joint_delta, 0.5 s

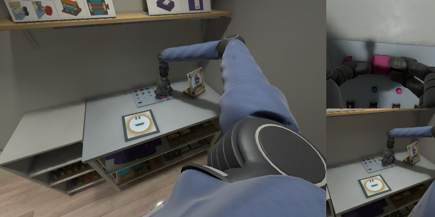R joints 98 62 -116 81 -72 7 39, 769 -644 814, -1 1 -100, 33 94 0, 34, tips 0 -30 159, 15 26 160, -15 27 160. Torso joints 673. Camera 118 -64 1494, 54 -48 -69, -66 -75 0

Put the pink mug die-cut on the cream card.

R502500501500496500500477t500507498i500496499m500494498
